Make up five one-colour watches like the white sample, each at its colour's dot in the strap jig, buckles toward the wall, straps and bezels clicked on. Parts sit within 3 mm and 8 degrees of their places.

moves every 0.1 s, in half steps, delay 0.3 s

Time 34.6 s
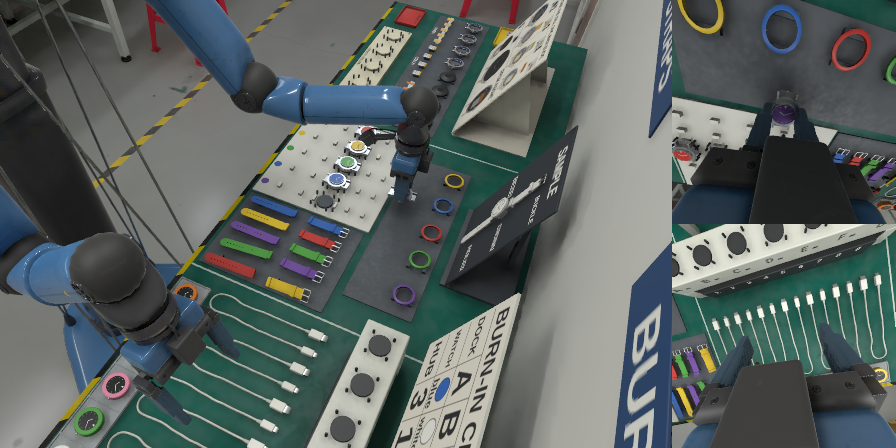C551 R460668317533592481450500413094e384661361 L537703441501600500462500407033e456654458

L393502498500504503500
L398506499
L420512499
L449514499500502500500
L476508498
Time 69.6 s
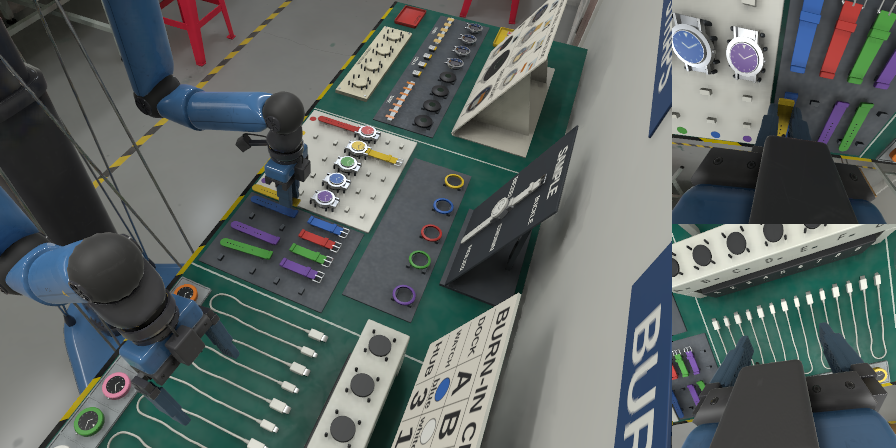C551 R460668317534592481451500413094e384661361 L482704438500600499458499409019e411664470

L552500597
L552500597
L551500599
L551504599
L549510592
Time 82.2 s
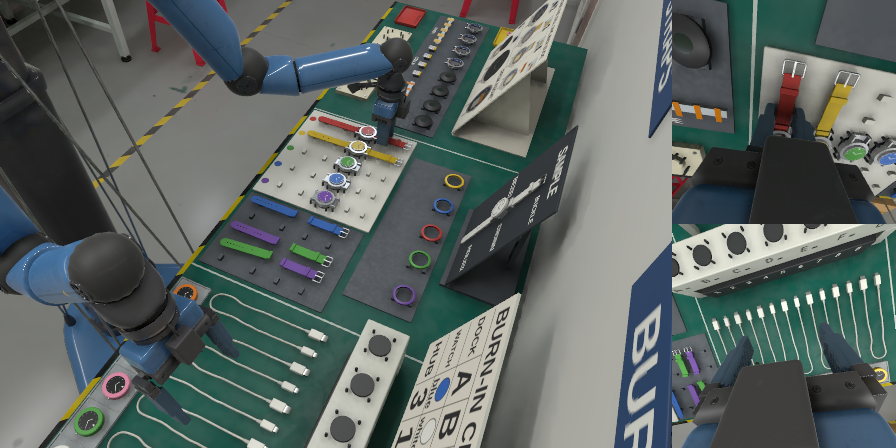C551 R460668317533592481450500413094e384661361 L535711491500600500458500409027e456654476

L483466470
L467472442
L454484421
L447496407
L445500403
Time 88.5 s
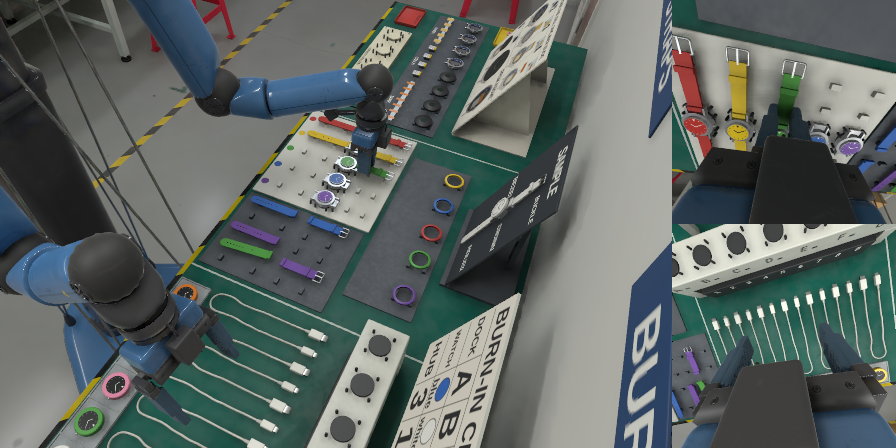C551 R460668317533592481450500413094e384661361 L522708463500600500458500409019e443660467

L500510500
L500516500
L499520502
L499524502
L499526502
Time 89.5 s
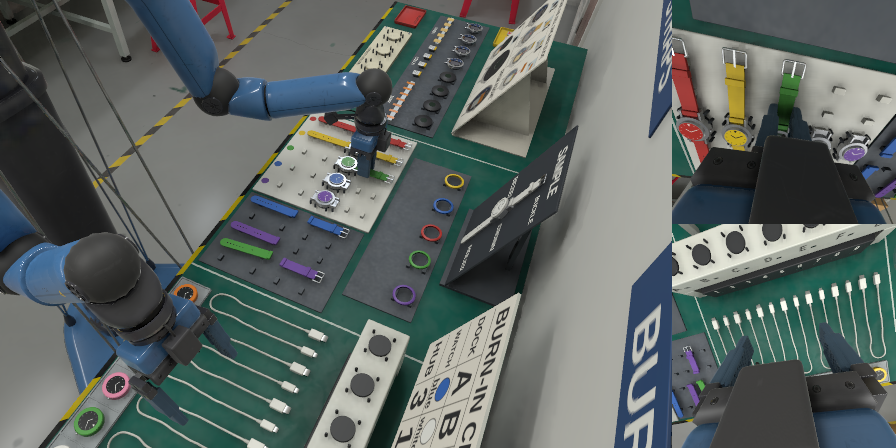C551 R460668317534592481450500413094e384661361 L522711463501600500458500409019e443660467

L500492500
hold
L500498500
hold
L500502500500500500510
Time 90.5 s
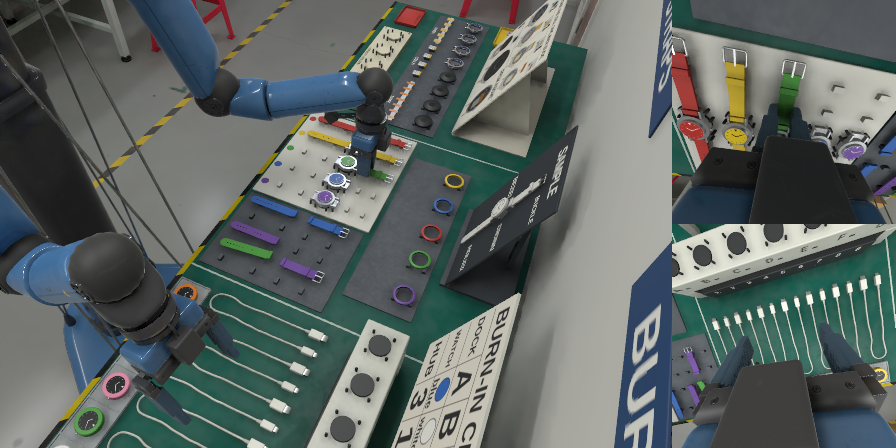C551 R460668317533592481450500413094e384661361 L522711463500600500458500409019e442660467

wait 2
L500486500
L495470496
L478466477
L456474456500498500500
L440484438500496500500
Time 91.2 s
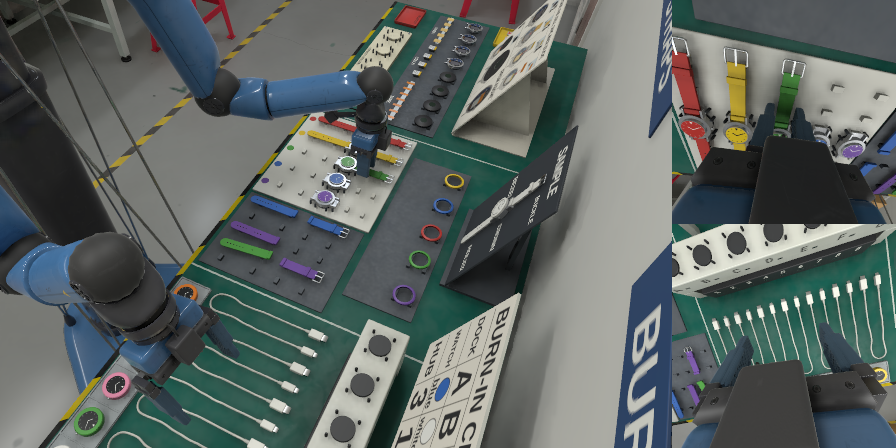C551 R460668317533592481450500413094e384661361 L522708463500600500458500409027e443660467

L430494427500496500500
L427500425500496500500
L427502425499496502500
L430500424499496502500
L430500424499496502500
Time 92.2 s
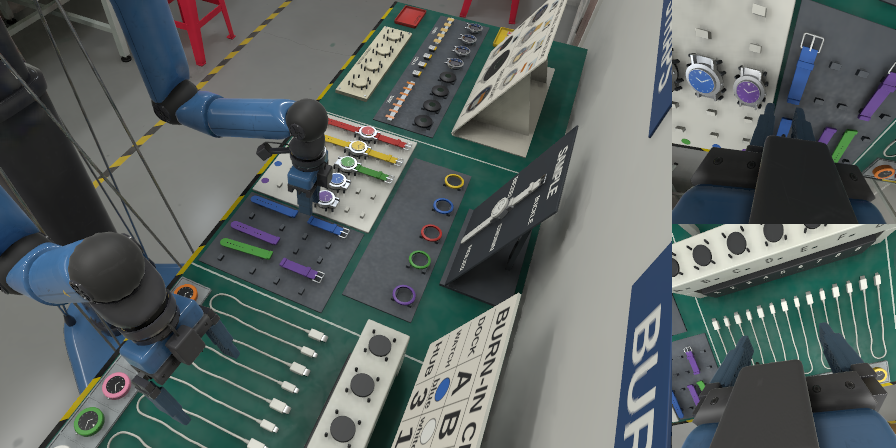C551 R460668317533592481450500413094e384661361 L486704425500600501464501407027e420664465

L432506426499496502500
L446512443
L464514462
L482508480497498500500
hold
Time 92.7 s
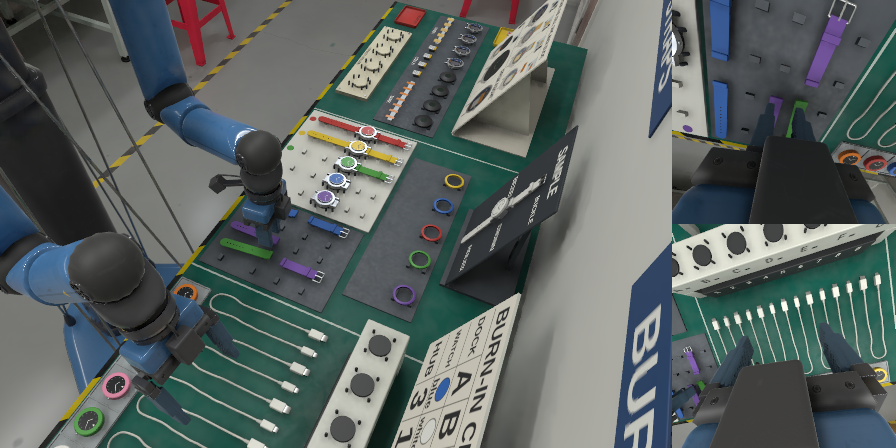C551 R460668317533592481450500413094e384661361 L468705405500600501467501405027e417664464

L500500500500500500500
hold
hold
L500510500
L500520500
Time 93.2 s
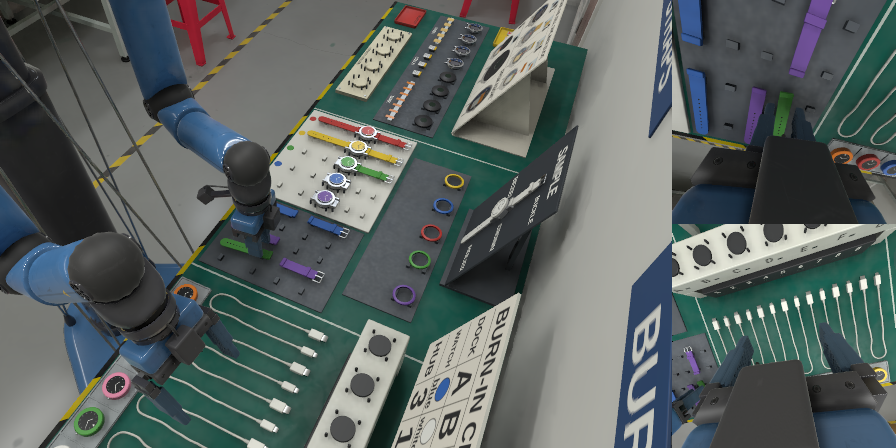C551 R460668317533592481450500413094e384661361 L466706403500600500468500405027e417664464

L500524500
L500520500
hold
L500502500
L500500500500500500473
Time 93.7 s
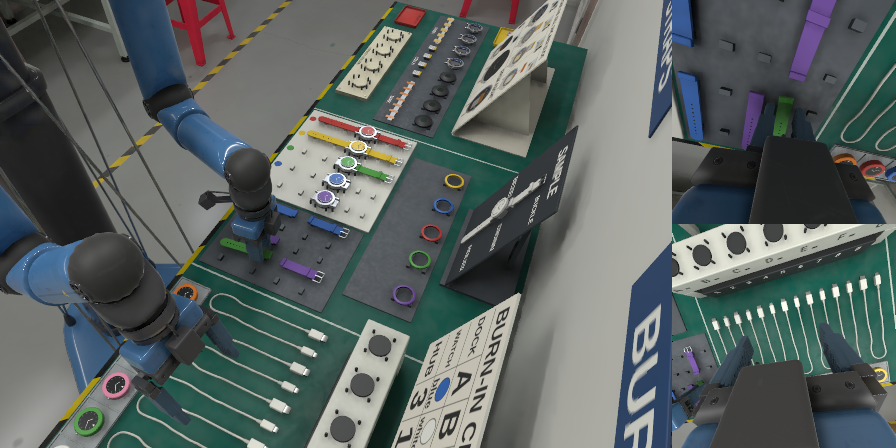C551 R460668317533592481450500413094e384661361 L466711403500600500468500405027e417664465

hold
hold
hold
hold
hold
hold
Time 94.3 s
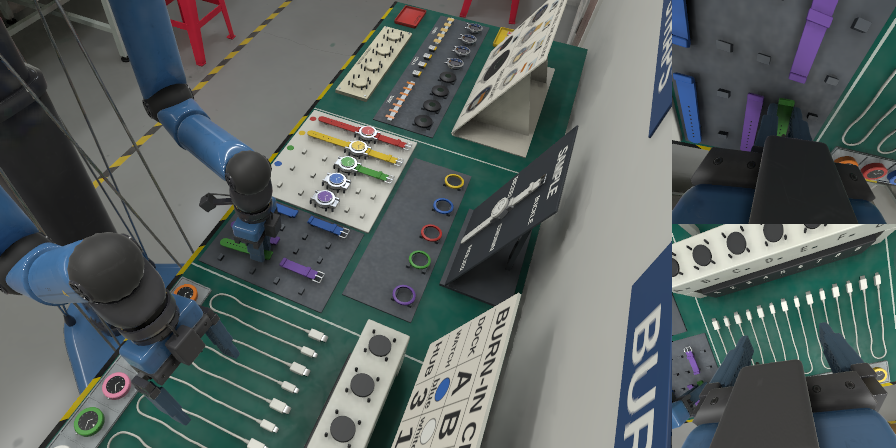C551 R460668317533592481450500413094e384661361 L466711403500600500468500405019e417664465

hold
L500482500
L502466504
L514464527500502500500
L527472553
L536486573500502500500
L542496584500504500500
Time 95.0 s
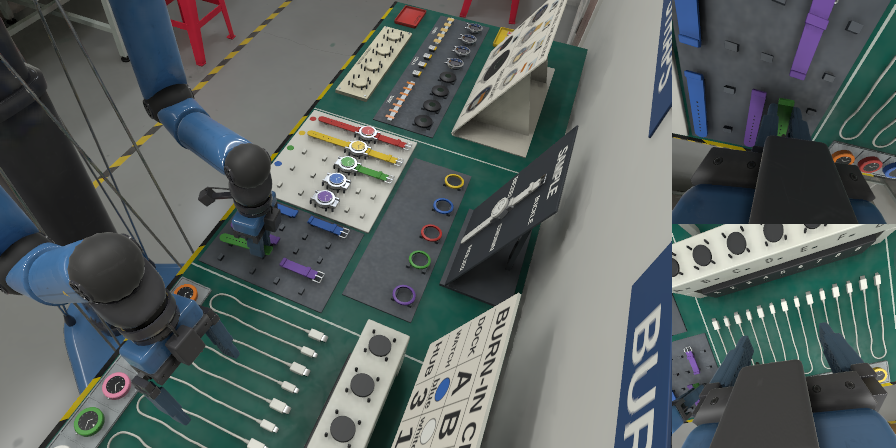C551 R460668317533592481450500413094e384661361 L467706405500600500467500405019e417664465

L544500588
L546500589501504498500
L546500589
L544500591501504498500
L544500591503504500500
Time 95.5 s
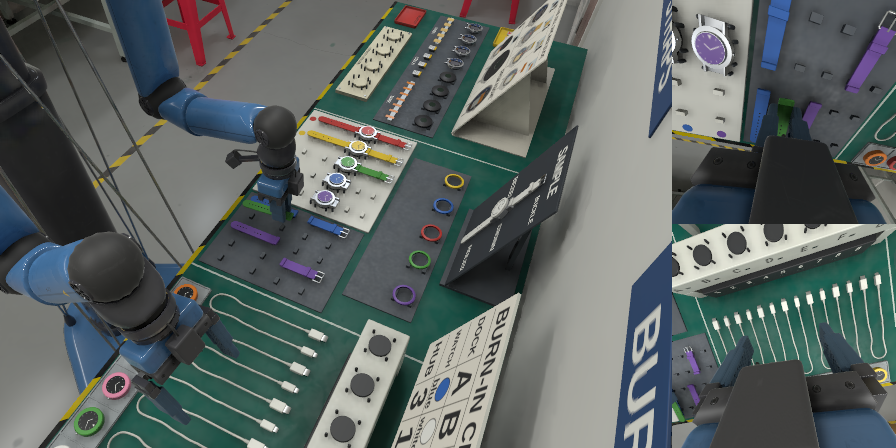C551 R460668317534592481451500413094e384661361 L478704428500600499464499407019e413664469

L546500589503504500500
L546500589501504498500
L546500589501504498500
L546504589503504500500
L544510585503504500500
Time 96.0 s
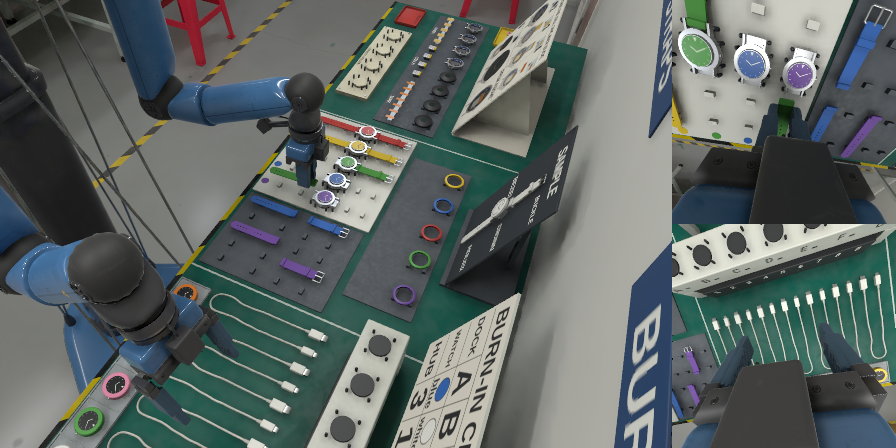C551 R460668317534592481451500413094e384661361 L490704452500600499461499408019e414664468

L535518568
L523524545
L511516522
hold
hold
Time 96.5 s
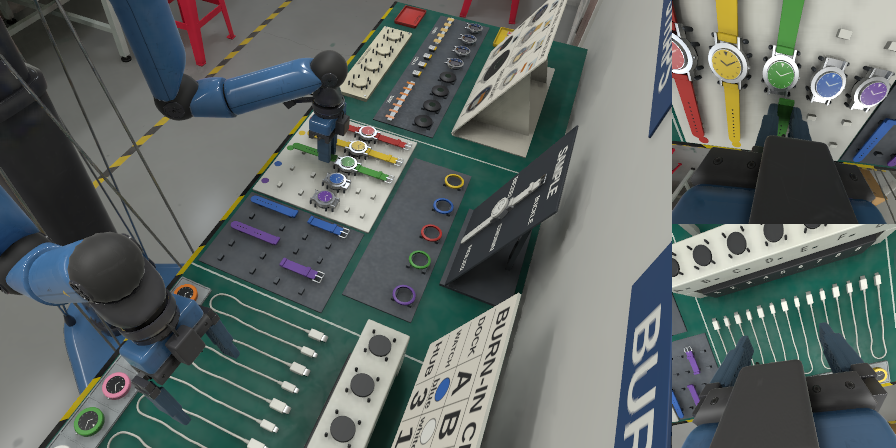C551 R460668317533592481451500413094e384661361 L500708472499600500459499409019e422664468

hold
L500502500
L502504501
L500506500
L500508500
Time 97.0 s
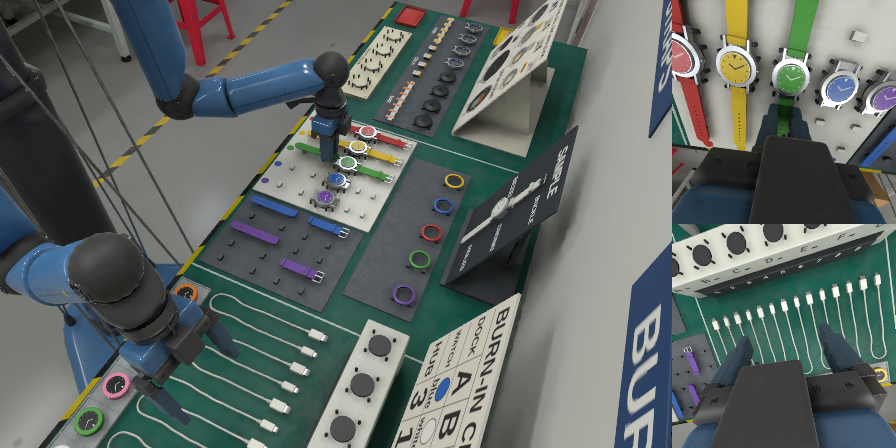C551 R460668317533592481450500413094e384661361 L500709473500600500459500409019e422664468

L500514500
L500520500
L500520500
L498526499
hold
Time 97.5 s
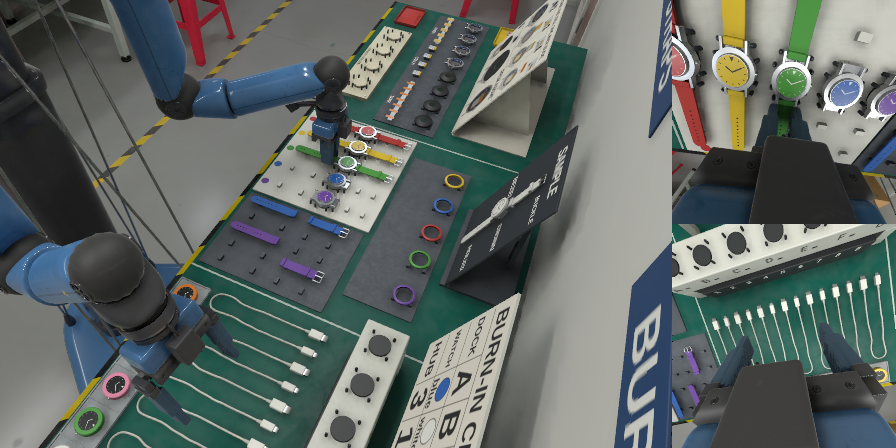C551 R460668317534592481451500413094e384661361 L501711473501600500459500409019e422664468

L500518500
L500506500
L500494500
L500492500
hold
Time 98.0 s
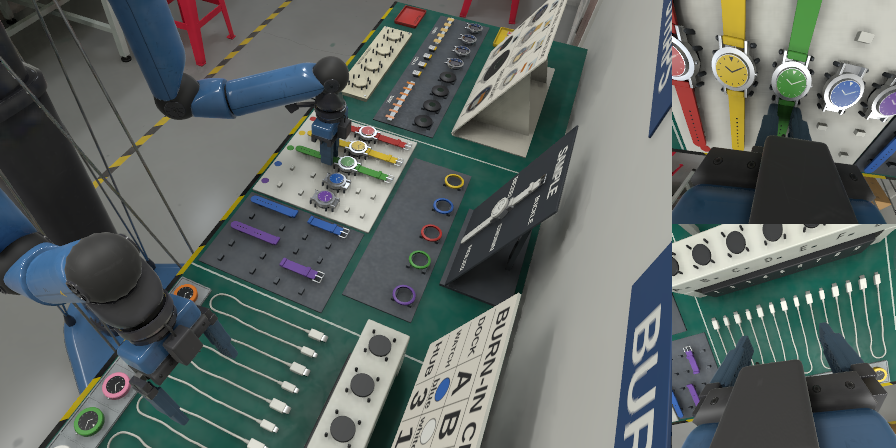C551 R460668317534592481450500413094e384661361 L501711473500600500459500409019e422664468

hold
L498496499
hold
hold
L500504500500500500510
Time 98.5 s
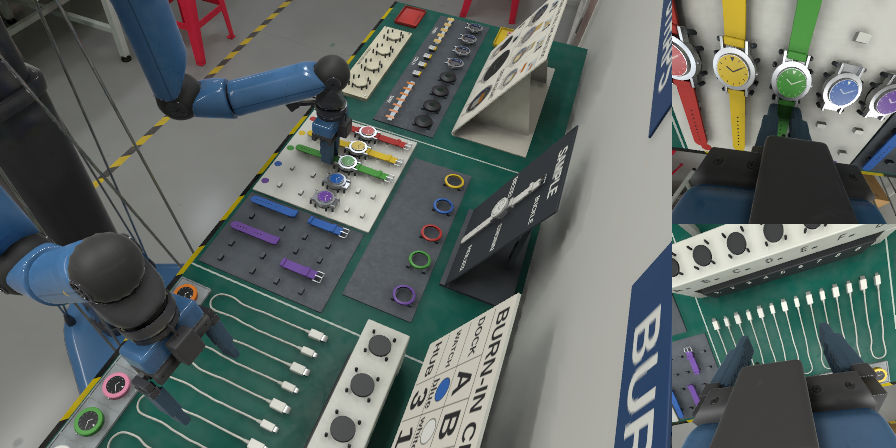C551 R460668317534592481450500413094e384661361 L501710473500600500459500409019e422664468

L500508500500500500508
hold
hold
hold
hold
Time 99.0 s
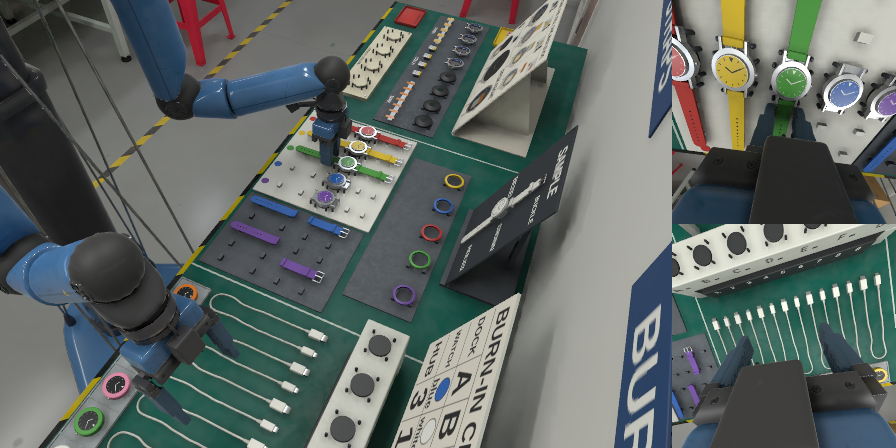C551 R460668317533592481450500413094e384661361 L501711473500600500459500409027e422664468

hold
L499484502
L498470496
L498468467
L494472435
L488484410500502500500
L487494396
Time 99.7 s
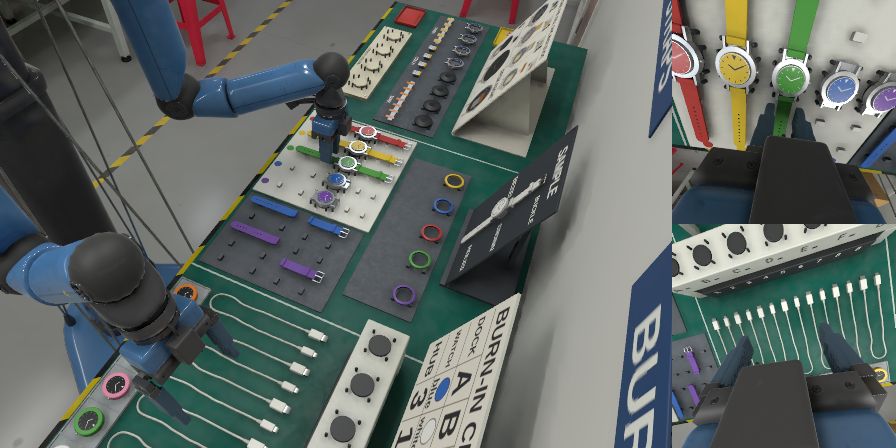C551 R460668317533592481450500413094e384661361 L500707472500600500459500409027e422664468

L486500391
L488502389
L489504390
L488504395
L489510419
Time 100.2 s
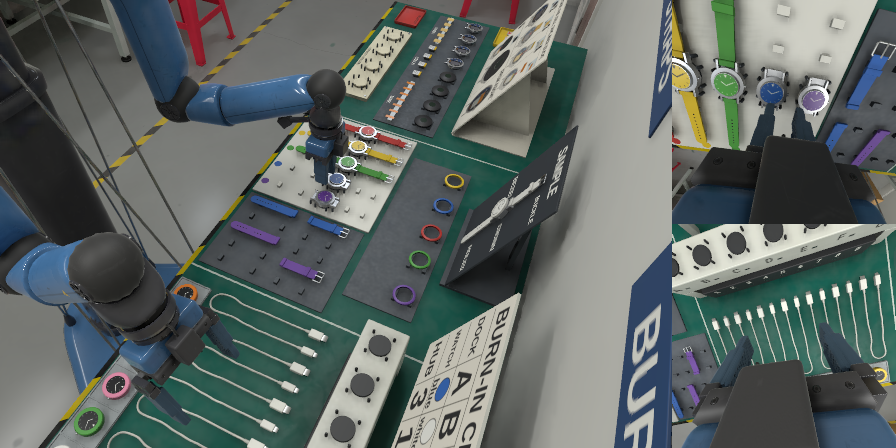C551 R460668317533592481450500413094e384661361 L498704445500600501458501409027e423664465

L495514447
L498510475
L499502492
hold
hold
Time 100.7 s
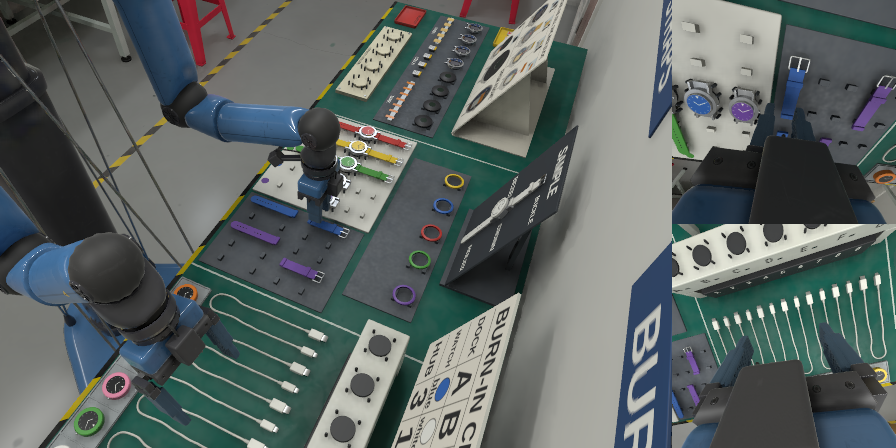C551 R460668317533592481450500413094e384661361 L495706423500600501458501409027e427663461

L500510500
L500520500
L500522500
L500520500
hold
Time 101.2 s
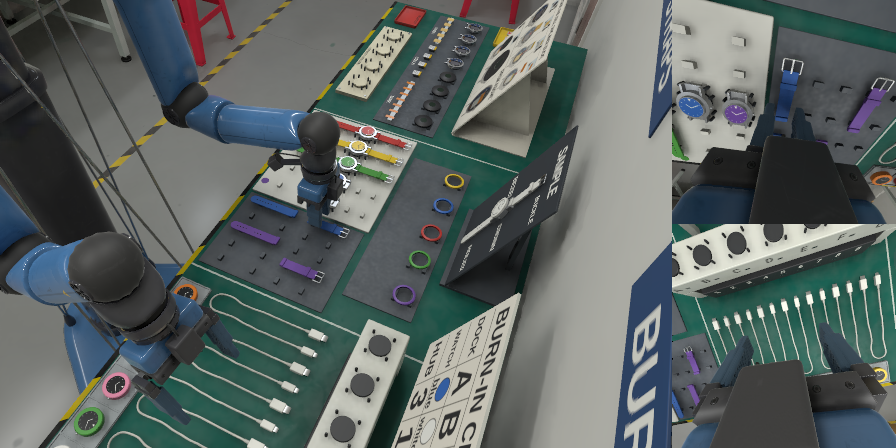C551 R460668317533592481450500413094e384661361 L495708423500600500458500409027e426663461

hold
L500500500
L500500500500500500473
hold
hold
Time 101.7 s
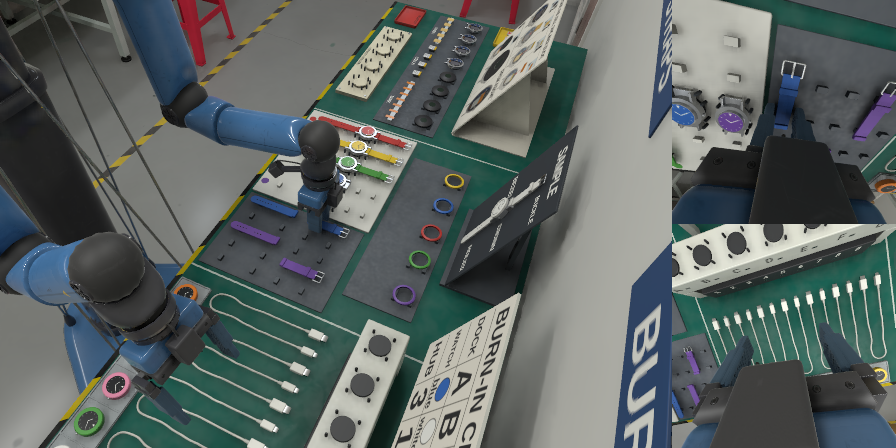C551 R460668317533592481450500413094e384661361 L495711423500600500458500409027e426663461

hold
hold
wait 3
L500482500
L502466504
L518464522
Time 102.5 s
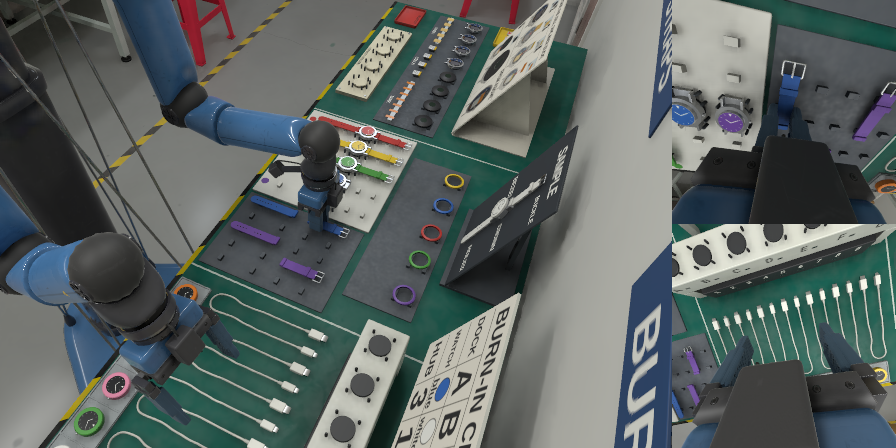C551 R460668317533592481450500413094e384661361 L495711423500600500458500409019e426663461

L536472545
L547486562
L555498571
L560504575
L557508573
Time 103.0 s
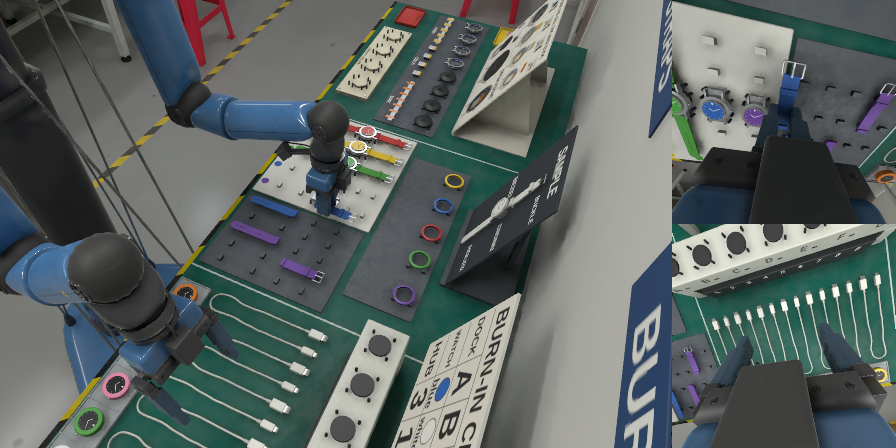C551 R460668317534592481451500413094e384661361 L502704432500600500458500409019e430663462

L542516556
L528524536
L513516519
L503504505
hold
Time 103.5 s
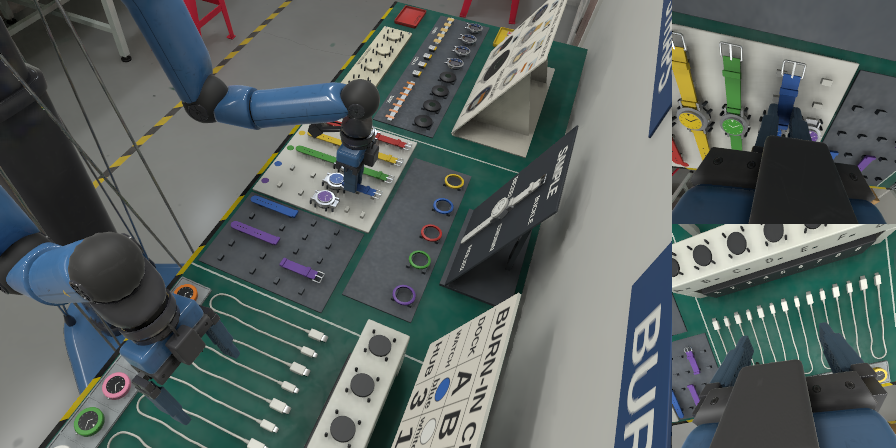C551 R460668317533592481451500413094e384661361 L515708448499600500458500409019e438661463

hold
L500502500
L500504500
L500506500
L498508499
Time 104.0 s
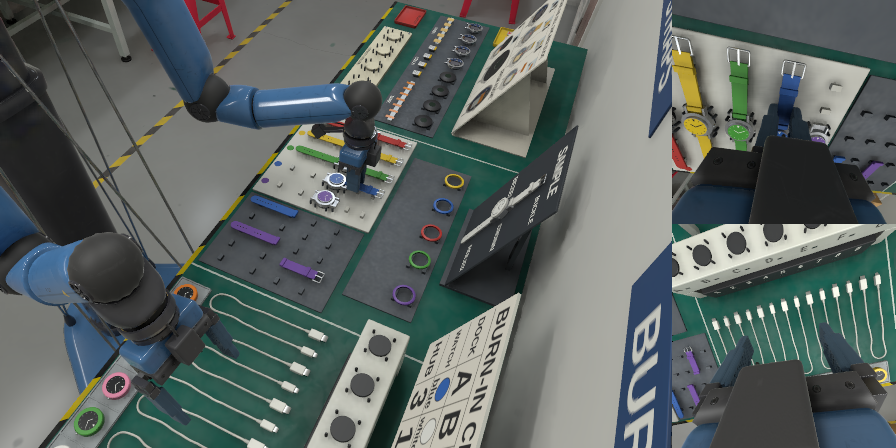C551 R460668317533592481450500413094e384661361 L516709449500600500458500409019e438661464

L497514500
L499520502
L500520500
L500526500
hold
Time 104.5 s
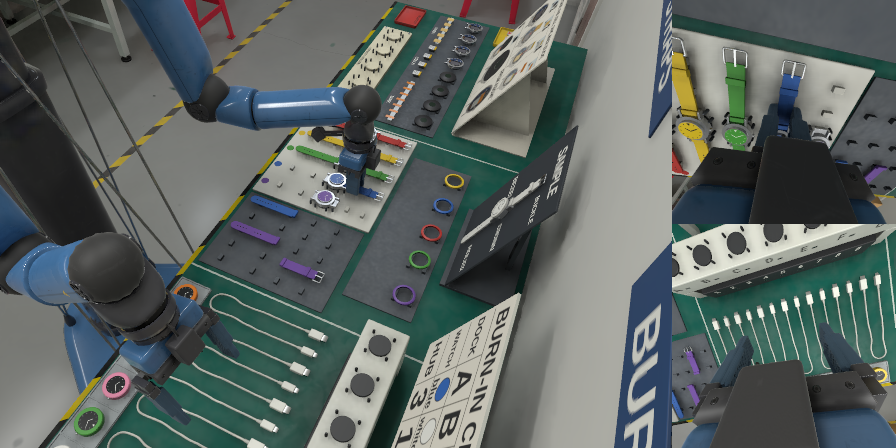C551 R460668317534592481450500413094e384661361 L515711449500600500458500409019e438661464

L499518502
L499506502
L499494502
L499492502
L500492500
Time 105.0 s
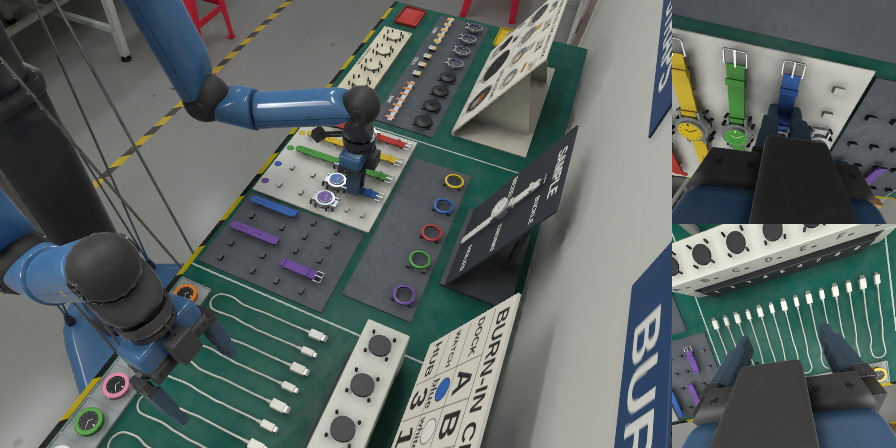C551 R460668317534592481450500413094e384661361 L516711449500600500458500409019e437661464

hold
hold
hold
L500500500
L500500500500500500510
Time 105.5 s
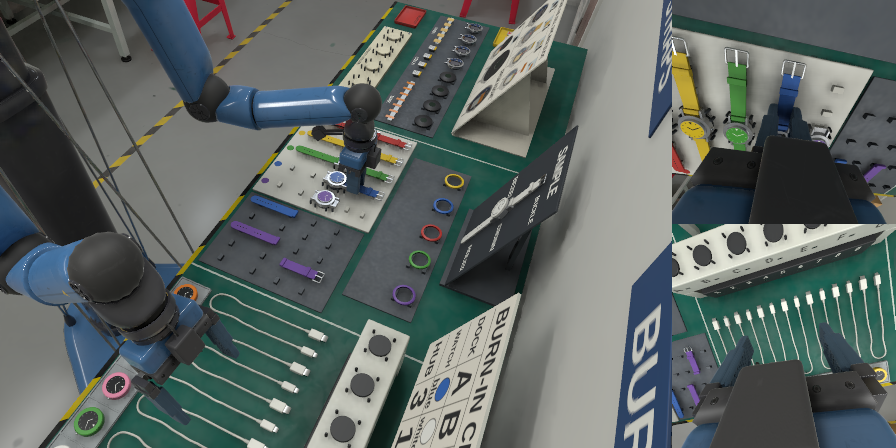C551 R460668317534592481450500413094e384661361 L515710449500600500458500409019e438661464

L499504502500500500508
L497506500
hold
hold
hold
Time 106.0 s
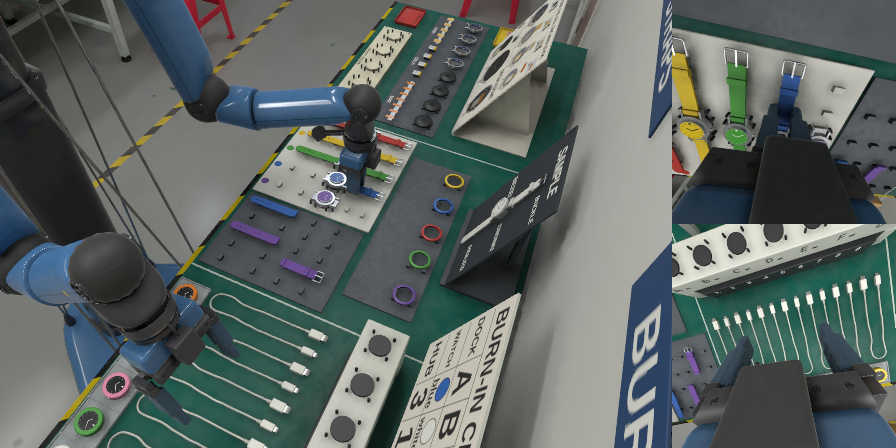C551 R460668317533592481450500413094e384661361 L515711449500600500458500409027e437661464

hold
L500500500
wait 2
L500484500
L496470499
L475468490
L451474478
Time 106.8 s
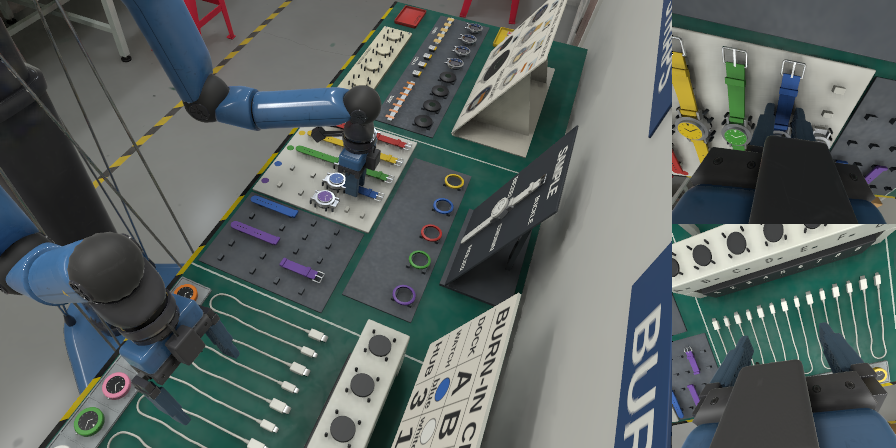C551 R460668317533592481450500413094e384661361 L515711449500600500458500409027e437661464

L431484467
L420494462
L417500463
L417500463
L417502463
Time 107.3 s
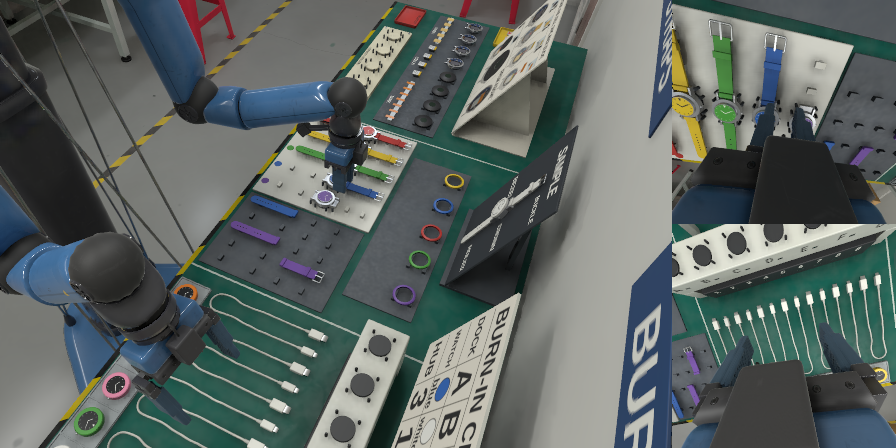C551 R460668317533592481450500413094e384661361 L504704443500600500458500409027e426663464

L421506464
L438512472
L458514481
L482510490
L495504496
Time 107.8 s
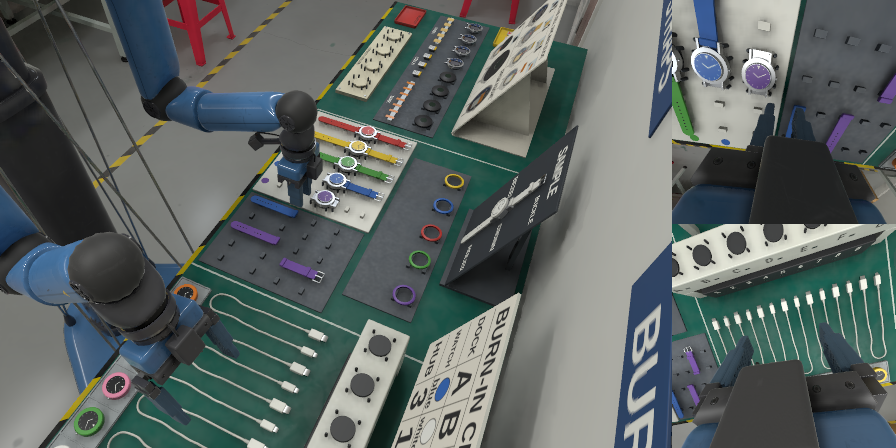C551 R460668317533592481450500413094e384661361 L481705433500600501458501409027e412664470

hold
hold
L500510500
L500520500
L499522502
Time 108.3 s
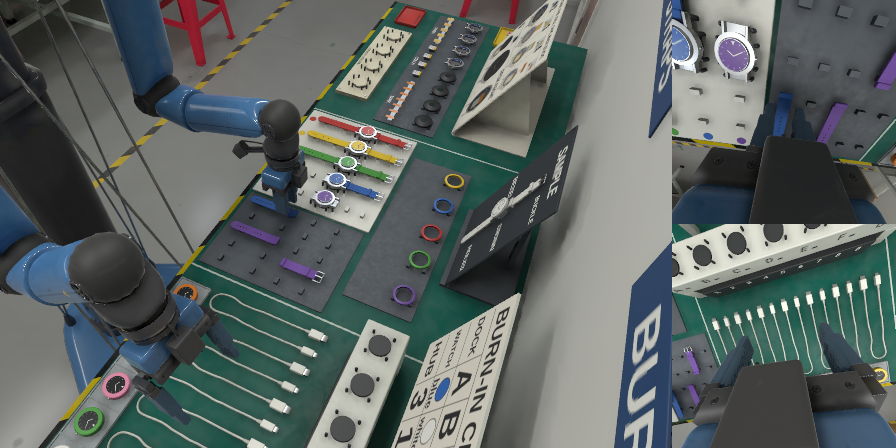C551 R460668317533592481450500413094e384661361 L478707431500600500458500409027e410664471

L499518502
L500510500
hold
L500500500
L500500500500500500473
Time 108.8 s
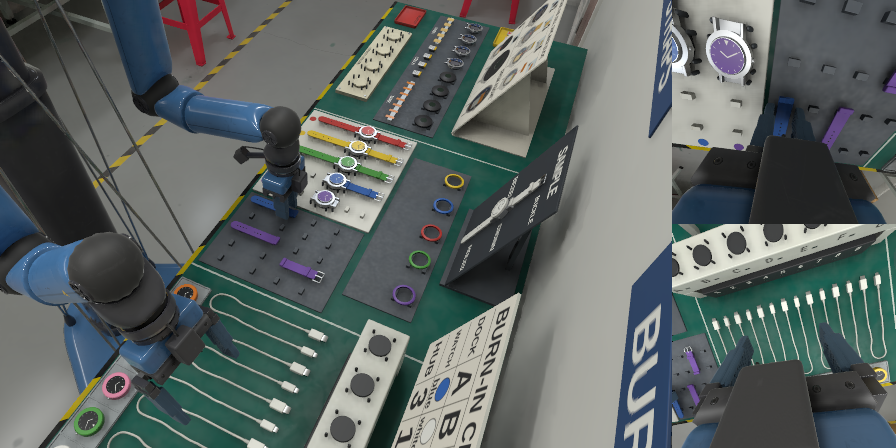C551 R460668317533592481450500413094e384661361 L478711431500600500458500409027e409664471

hold
hold
hold
hold
hold
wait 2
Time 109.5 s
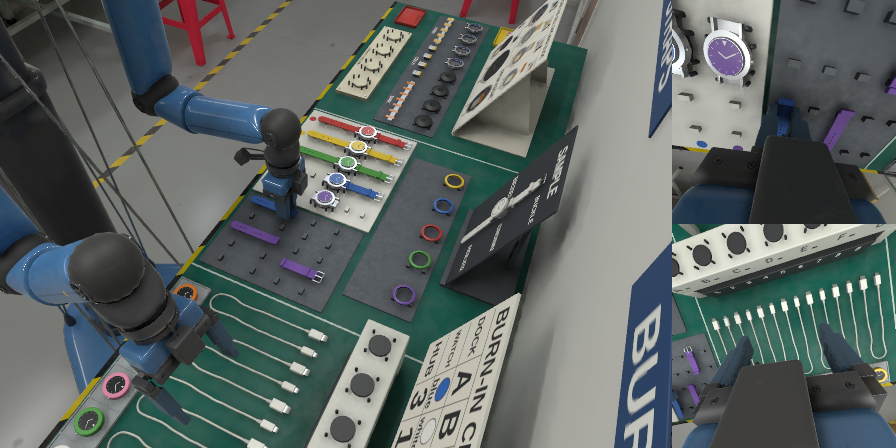C551 R460668317533592481450500413094e384661361 L478711431500600500458500409019e409664471

L500482500
L502466504
L514464524
L529472547
L541484567
L547496578
L549504582
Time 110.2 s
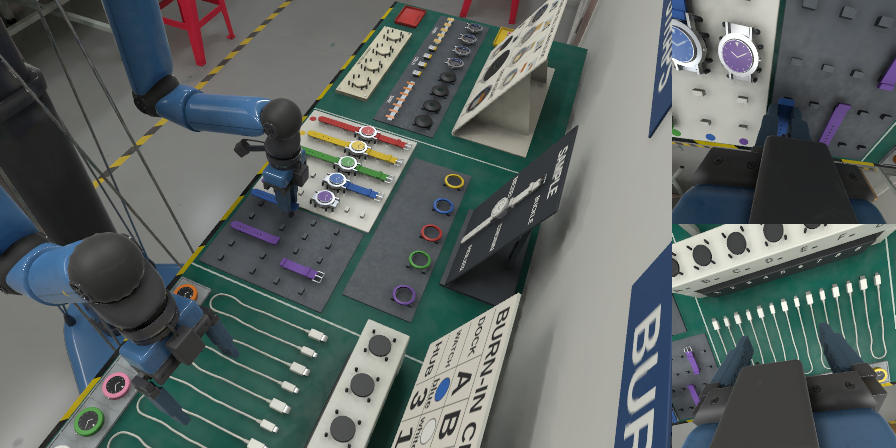C551 R460668317533592481450500413094e384661361 L480705435500600500458500409019e411664470

L546510579501502498500
L535520562
L522524539
L510516519
L503506505
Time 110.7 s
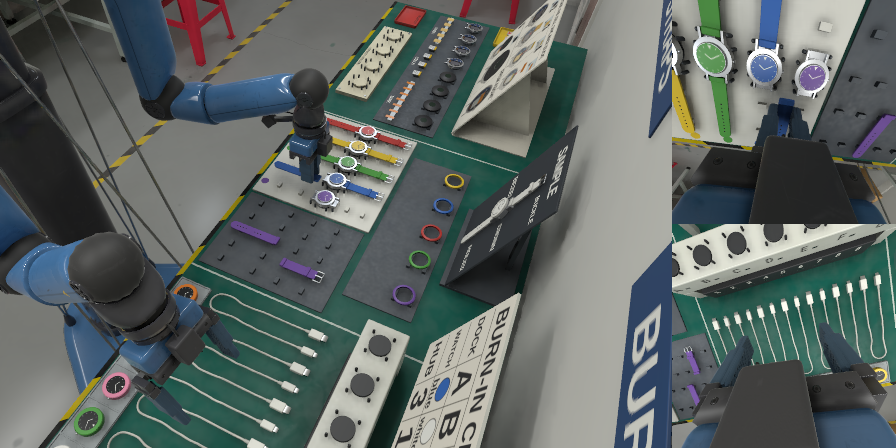C551 R460668317533592481451500413094e384661361 L492705456500600499457499410019e415664468

hold
hold
L500502500
L499504502
L499506502
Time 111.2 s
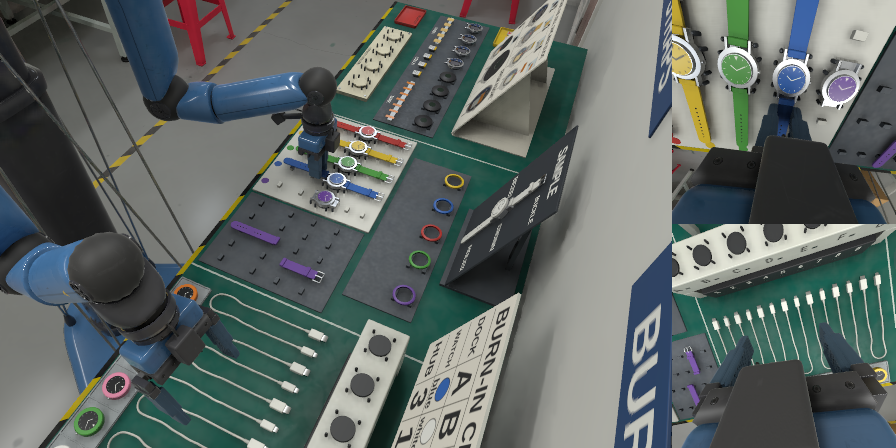C551 R460668317533592481450500413094e384661361 L494708459500600500457500410019e416664468

L500508500
L498514499
L498520499
L500520500
L499526502
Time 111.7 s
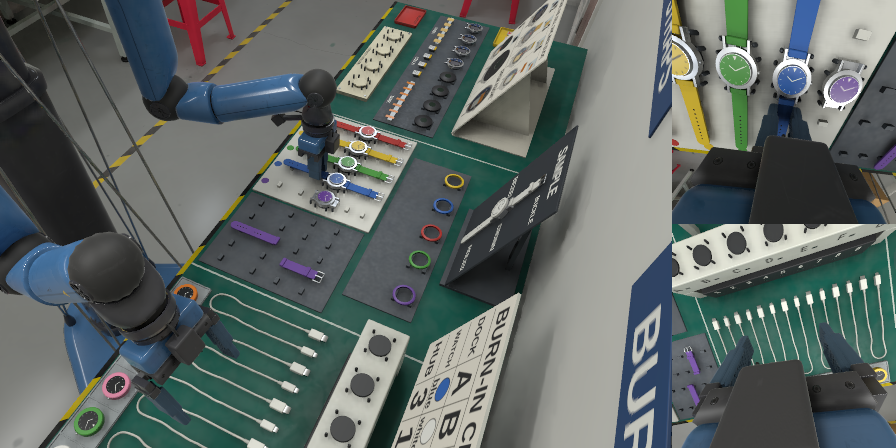C551 R460668317533592481450500413094e384661361 L494710459500600500457500410019e415664468

hold
L499518502
L499506502
L499494502
L498492499
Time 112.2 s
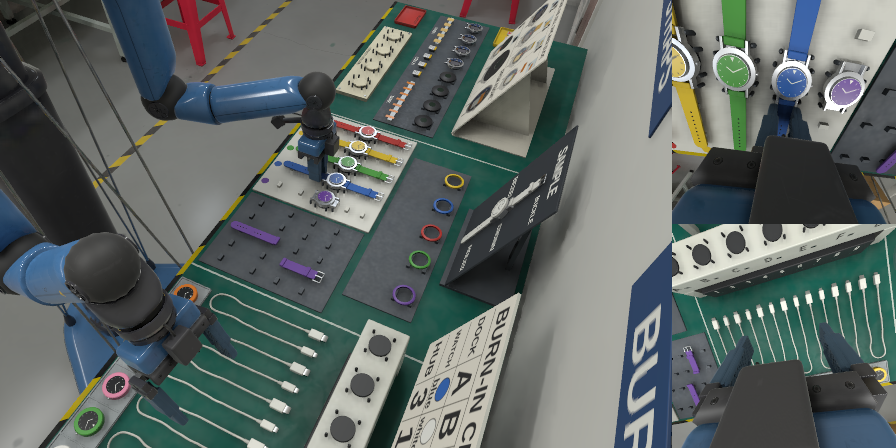C551 R459668316534592481450500413094e384661361 L494711459501600500457500410019e415664468

L500492500
hold
hold
hold
L501504498500500500510
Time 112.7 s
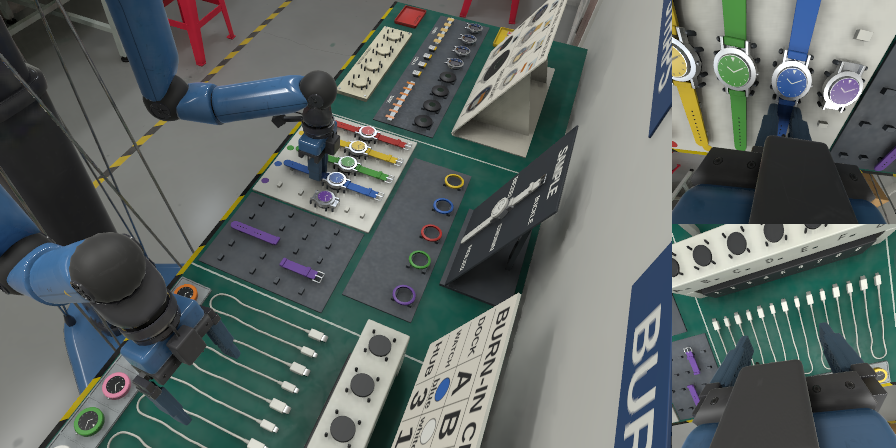C551 R460668317533592481450500413094e385661361 L494710459500600500457500410019e416664468

L501508498500500500508
hold
L500500500
hold
hold
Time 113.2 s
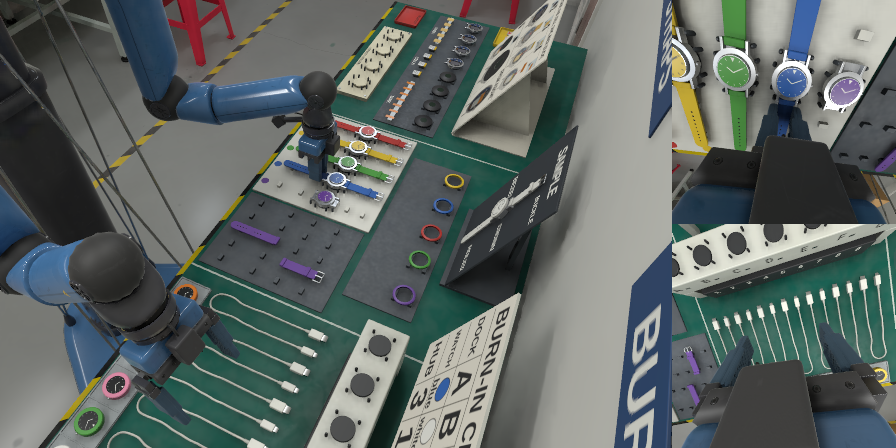C551 R460668317533592481450500413094e384661361 L494711459500600500457500410025e416664468

hold
hold
L500484500
L498470496
L494468472
L490472443
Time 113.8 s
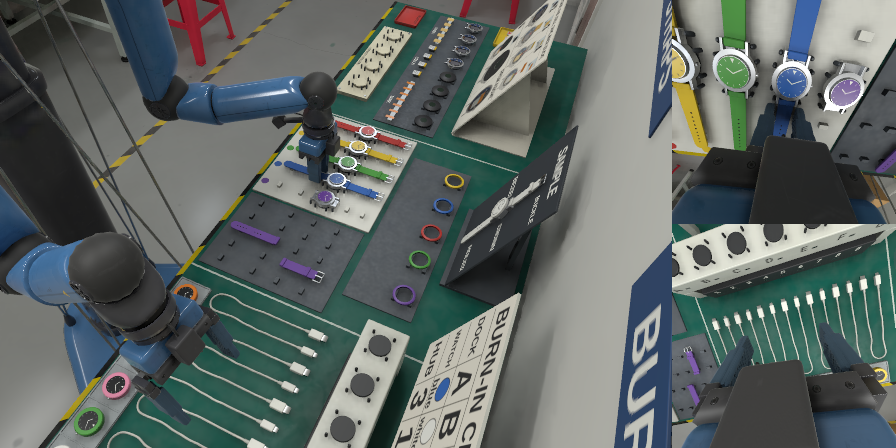C551 R460668317533592481450500413094e384661361 L494710459500600500457500410027e416664468

L487484422
L483494411
L481500407
L482500405
L482500405
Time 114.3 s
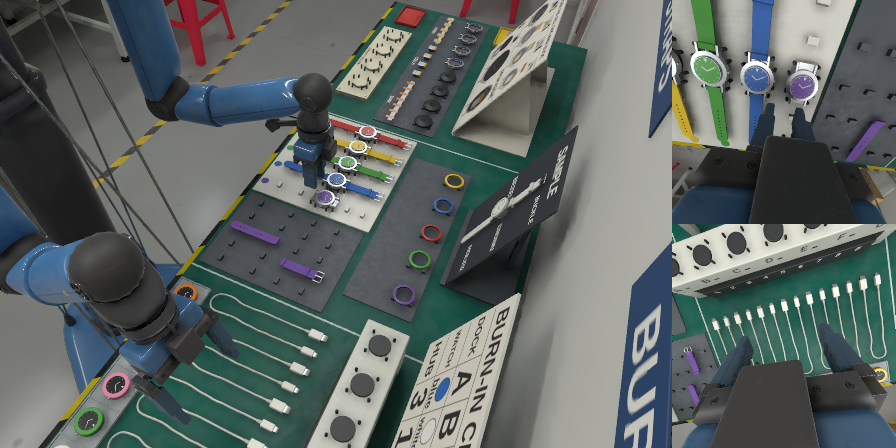C551 R460668317533592481450500413094e384661361 L491704443500600500457501410027e417664467

L482500405
L482500405
L481500404
L481502404
L484506409
